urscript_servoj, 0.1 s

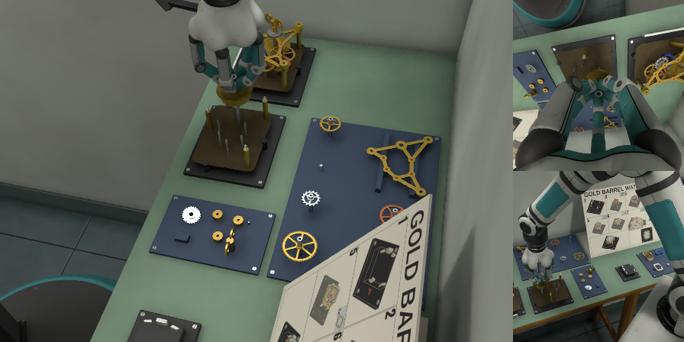R joints -4 30 113 0 38 11, 546 38 118, 0 0 -100, 99 -11 0, 7, tips 0 -12 146, 11 -4 146, 7 9 145, -7 9 145, -11 -4 145. Torso joints 768. Base. Camera 421 -609 711, 14 61 -78, 95 -30 -6
servoj([-0.0779, 0.5164, 1.9684, -0.0066, 0.6556, 0.1905])
rq_move(244)
set_thumb([0.000, -0.012, 0.146])
set_index([0.011, -0.004, 0.146])
set_middle([0.007, 0.009, 0.145])
set_ring([-0.007, 0.009, 0.145])
set_little([-0.011, -0.004, 0.145])
set_torso([0.768])
set_base([0.000, 0.000, 0.0000])

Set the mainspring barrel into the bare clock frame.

servoj([-0.0784, 0.5263, 1.9687, -0.0066, 0.6454, 0.1910])
rq_move(255)
set_thumb([0.000, -0.005, 0.142])
set_index([0.002, -0.001, 0.140])
set_middle([0.001, 0.001, 0.140])
set_ring([0.000, 0.001, 0.140])
set_little([-0.001, -0.002, 0.139])
